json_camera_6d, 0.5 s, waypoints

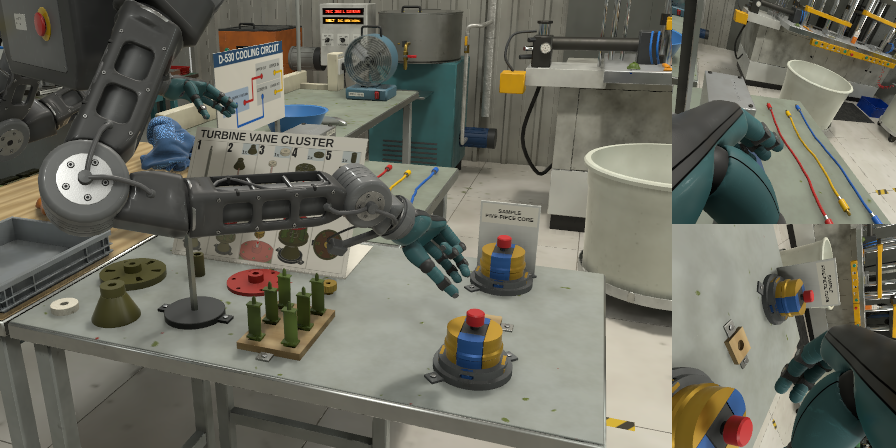R 182 87 1019, 64 76 1, 33 -30 89, 53, tips 15 13 124, 24 80 125, 6 80 125, -10 40 65. L -286 -278 1635, 73 67 -10, -41 33 -85, 96, tips 15 12 123, 21 -106 124, 4 -106 125, -13 -107 122. Camera 580, -1 -94 -34
{"right": {"position": [0.182, 0.087, 1.019], "rotation": [-0.687, 0.572, 0.448, 0.334, -0.298, 0.894], "gripper": 0.053, "thumb": [0.015, 0.013, 0.124], "index": [0.024, 0.080, 0.125], "middle": [0.006, 0.080, 0.125], "ring": [-0.010, 0.040, 0.065]}, "left": {"position": [-0.286, -0.278, 1.635], "rotation": [0.540, -0.665, -0.516, -0.411, 0.327, -0.851], "gripper": 0.096, "thumb": [0.015, 0.012, 0.123], "index": [0.021, -0.106, 0.124], "middle": [0.004, -0.106, 0.125], "ring": [-0.013, -0.107, 0.122]}}

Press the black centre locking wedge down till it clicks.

{"right": {"position": [0.137, 0.036, 1.005], "rotation": [-0.688, 0.572, 0.447, 0.334, -0.297, 0.894], "gripper": 0.053, "thumb": [0.015, 0.012, 0.124], "index": [0.024, 0.080, 0.125], "middle": [0.006, 0.081, 0.125], "ring": [-0.010, 0.040, 0.066]}, "left": {"position": [-0.287, -0.278, 1.635], "rotation": [0.541, -0.665, -0.515, -0.410, 0.326, -0.852], "gripper": 0.096, "thumb": [0.015, 0.012, 0.123], "index": [0.021, -0.106, 0.124], "middle": [0.004, -0.106, 0.125], "ring": [-0.013, -0.107, 0.122]}}
